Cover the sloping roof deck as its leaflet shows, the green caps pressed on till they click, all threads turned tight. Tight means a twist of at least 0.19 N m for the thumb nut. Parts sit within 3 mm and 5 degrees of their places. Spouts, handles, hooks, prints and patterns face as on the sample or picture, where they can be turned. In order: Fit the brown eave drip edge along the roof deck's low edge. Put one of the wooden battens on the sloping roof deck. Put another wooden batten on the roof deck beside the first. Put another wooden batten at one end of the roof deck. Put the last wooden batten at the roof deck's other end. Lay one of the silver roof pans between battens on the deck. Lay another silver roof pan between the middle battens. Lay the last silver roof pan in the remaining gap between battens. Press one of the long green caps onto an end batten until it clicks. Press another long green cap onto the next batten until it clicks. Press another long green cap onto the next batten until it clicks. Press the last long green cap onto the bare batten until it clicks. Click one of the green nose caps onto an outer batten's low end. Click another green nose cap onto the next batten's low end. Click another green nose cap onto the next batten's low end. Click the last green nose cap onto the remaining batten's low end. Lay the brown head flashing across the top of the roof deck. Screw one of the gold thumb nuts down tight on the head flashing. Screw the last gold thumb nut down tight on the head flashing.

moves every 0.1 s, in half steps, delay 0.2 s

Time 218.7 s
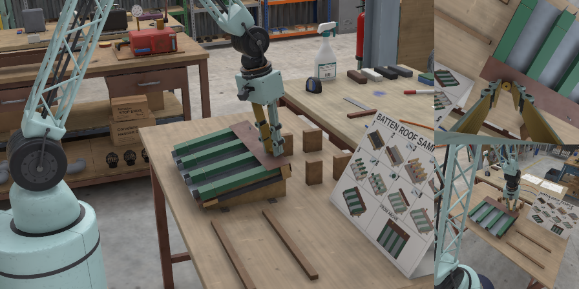C522 R531667647517598505440506580031e444495613

R500500500488426496500
R500500500488420496500
R500500500487420494500
R500500500485420495500
R500500500485420495500
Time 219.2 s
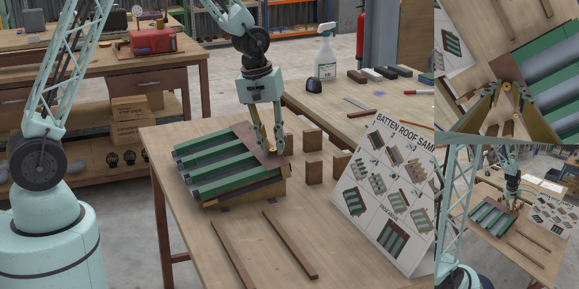C522 R531667647517598506404516521031e444495613

R501500502486420497500
R500500500486420497500
R500500500487420494500
R499500498487420494500
R499500498485420495500
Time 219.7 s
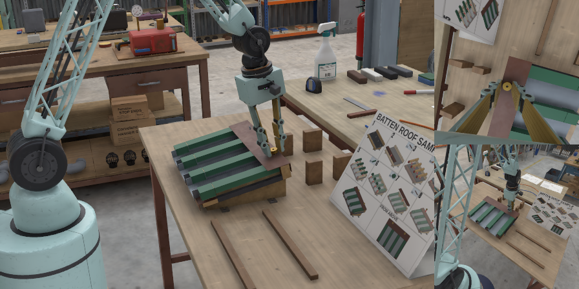C522 R531667647517598505412517455031e444495613

R500500500486420497500
R501500502486418497500
R500500500487420494500
R500500500487420494500
R500500500485420495500
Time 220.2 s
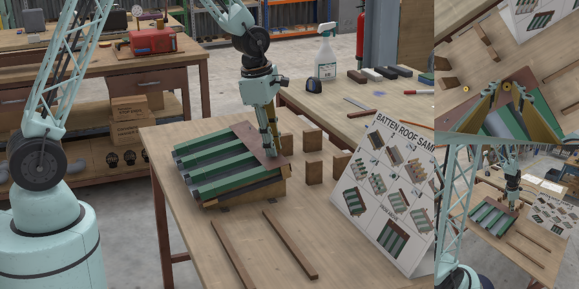C522 R531667647517598505468511406031e444495613

R500500500486420497500
R500500500486420497500
R500498500487420494500
R501500502487420494500
R500500500485420495500
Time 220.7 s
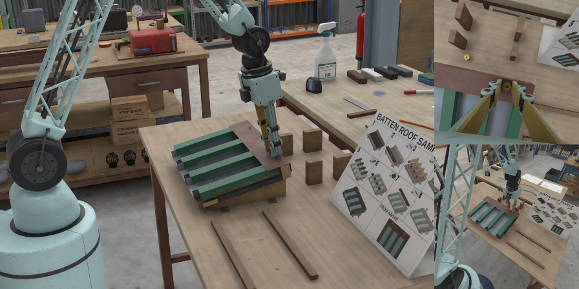C522 R531667647517598506547497412031e444495613

R502500499485420495500
R500502500486420497500
R499500498486420497500
R500500500487420494500
R500500500487420494500
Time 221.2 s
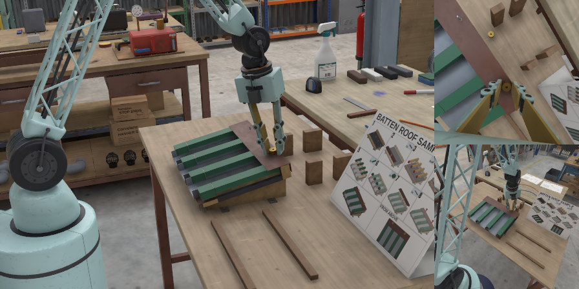C522 R531667647517598505591487461031e444495613

R500500500485418495500
R500500500485418495500
R500500500488420496500
R500500500488420496500
R500500500485420495500
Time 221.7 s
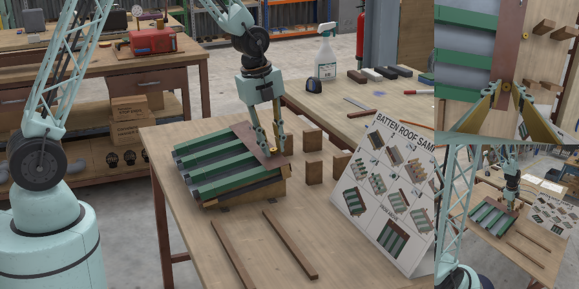C522 R531667647517598505589482542031e444495613

R500500500485420495500
R500500500485420495500
R500500500488420496500
R498500501488420496500
R502502499485420495500
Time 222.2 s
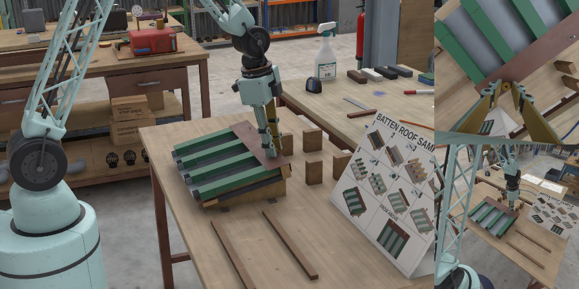C522 R531667647517598505542488590031e444495613

R500500500488430496500
R500498500491446497500
R500500500494466499500
hold
hold
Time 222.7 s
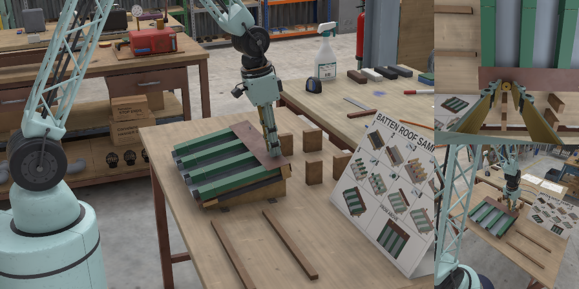C522 R531667647517598505479498598031e444495613

R500500500500502500483
hold
hold
hold
hold
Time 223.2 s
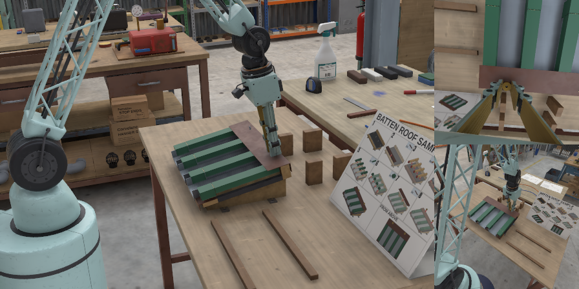C522 R531667647517598505479499598023e445495613

R498498501503512501500
R498498501506532501500
R499498503511554502500
R499498503514570503500
R499498503515580505500
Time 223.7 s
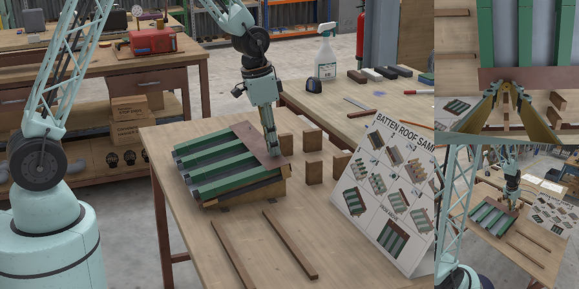C522 R531667647517598505495496600023e444495613

R499498503515582505500
R499498503515582505500
R499498503515582505500
R499498503515582505500
R499498503515582505500
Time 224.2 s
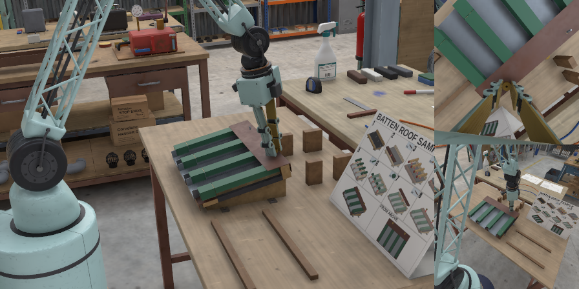C522 R531667646517598504568485572023e444495613

R499498503515582505500
R499498503515580505500
R499498503517580503500
R501498504515582505500
R501498504515582505500
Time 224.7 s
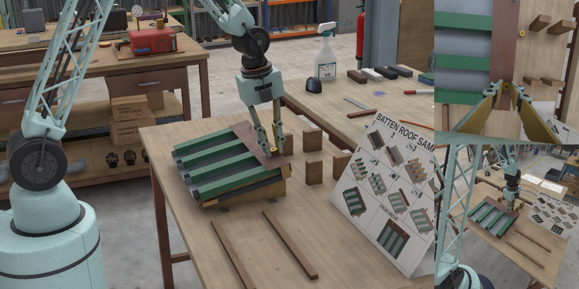C522 R531667646517598505598483505023e444495613

R502498503515582505500
R501498502517582503500
R501498502517582503500
R501498502515580505500
R501498502515580505500
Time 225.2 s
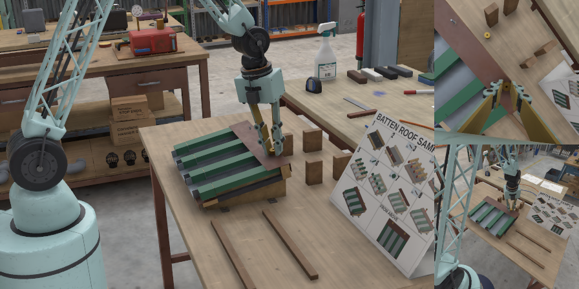C522 R531667647517598505575490435023e444495613

R501498502515582505500
R499498503515582505500
R501498502515582505500
R501498502515580505500
R501498502515580505500
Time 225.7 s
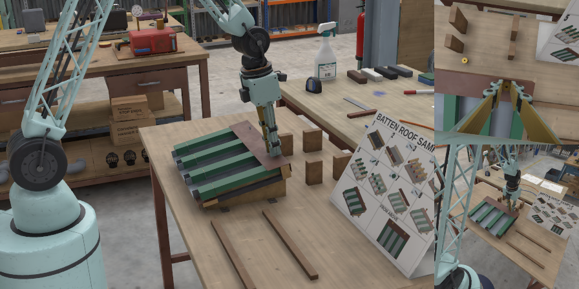C522 R531667647517598505518502402023e444495613

R501498502515582505500
R501498502514582503500
R501498502514582503500
R501498502515582505500
R501498502515580505500
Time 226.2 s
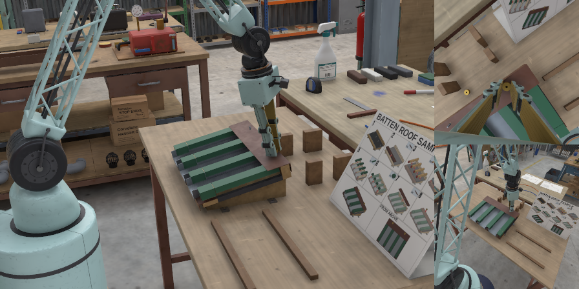C522 R531667647517598505440514421023e445495613

R501498502515580505500
R501500502514582503500
R501500502514582503500
R501500502514582503500
R501500502515582505500
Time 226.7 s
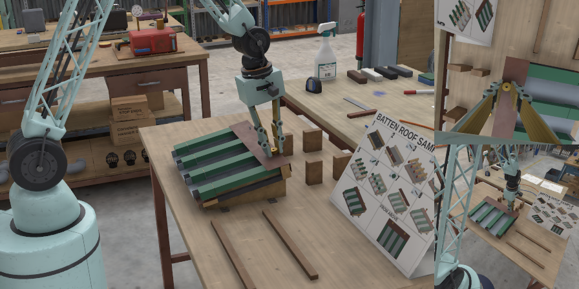C522 R531667647517598505404517477023e445496613

R501500502515580505500
R501500502515580505500
R501500502514582503500
R501500502514576503500
R501500502511556502500
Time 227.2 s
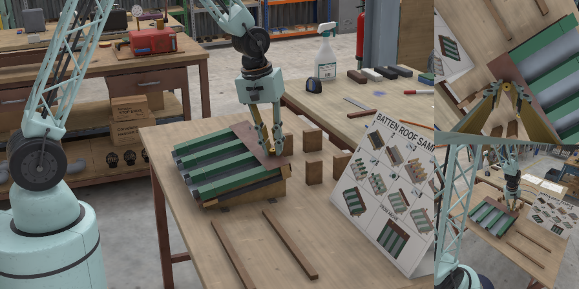C522 R531667647517598505418511556023e445495613

R501498502507536503510
R501498502504522502508
R501498502503514501500
hold
hold
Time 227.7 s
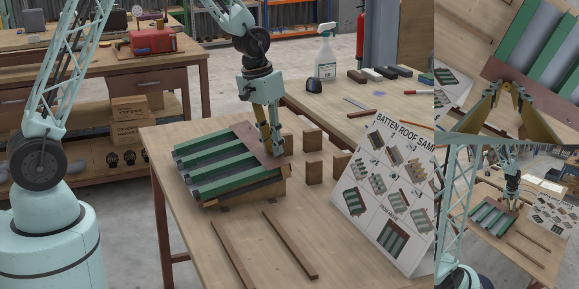C522 R531667647517598505441506580031e445496613

R500502500
hold
hold
hold
R500500500497480499500
R500500500493456497500
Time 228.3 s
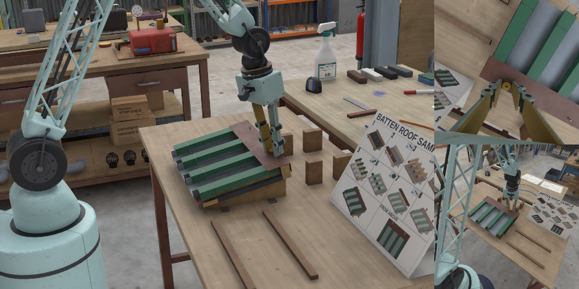C522 R531667647517598505441506581031e445496613

R500500500491438497500
R500500500488426496500
R500500500485420495500
R500500500485420495500
R500500500485420495500
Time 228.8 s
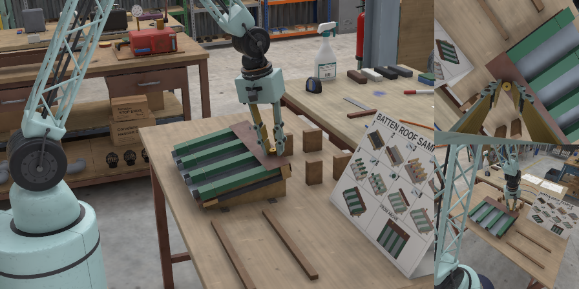C522 R531667647517598505407514535031e445495613

R500500500488420496500
R500500500488420496500
R500500500485420495500
R500500500485420495500
R500500500485420495500
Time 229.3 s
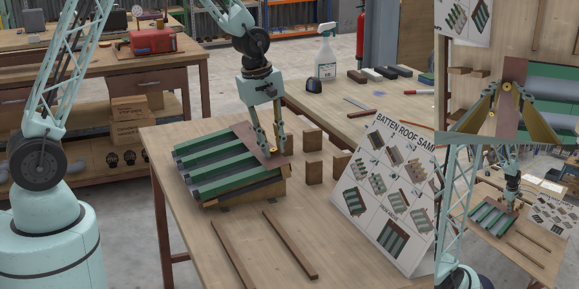C522 R531667647517598506407518469031e445495613

R500500500488420496500
R498500501488420496500
R500498500485420495500
R500500500485420495500
R500500500486420497500
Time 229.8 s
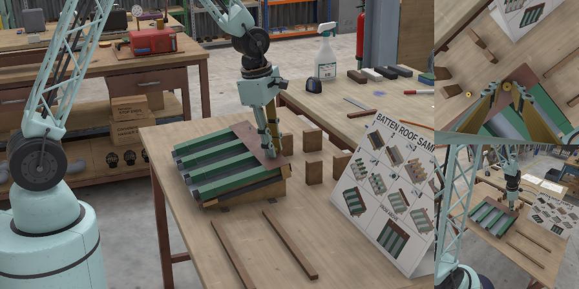C522 R531667647517598505461512409031e444495613

R502500499486420497500
R500500500487420494500
R500500500487420494500
R500500500487420494500
R500500500486420497500
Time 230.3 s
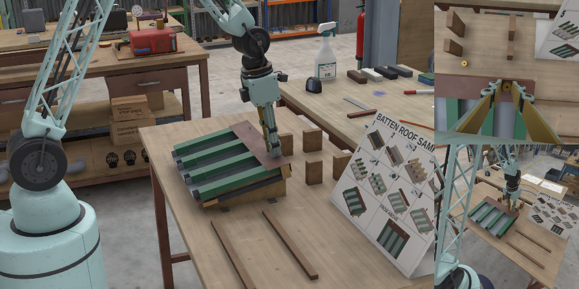C522 R531667647517598505534499406031e445495613

R500500500486422497500
R500500500485420495500
R500500500487420494500
R500500500487420494500
R502500499485420495500
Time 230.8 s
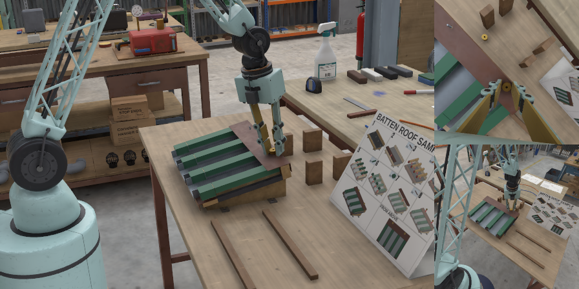C522 R531667647517598505588487454031e445495613

R500500500485420495500
R500500500486420497500
R500500500488420496500
R500500500488420496500
R500500500487420494500
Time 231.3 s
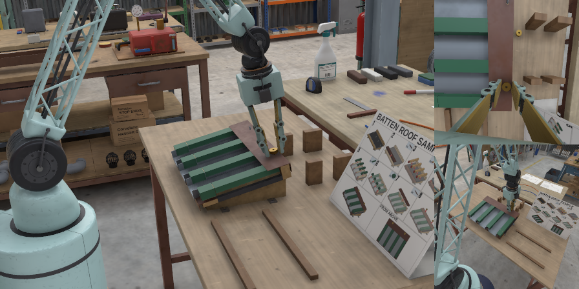C522 R531667647517598505594482528031e445495613

R500500500485420495500
R500500500485420495500
R500500500485420495500
R500500500488420496500
R500500500488420496500
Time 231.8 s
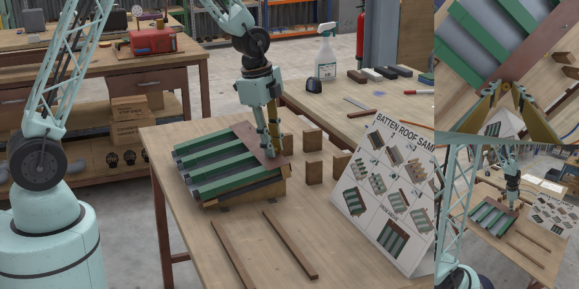C522 R531667647517598505555486582031e445495613

R500500500487420494500
R500500500488430496500
R500500500489446498500
R500500500494468499500
R498500501497486499500
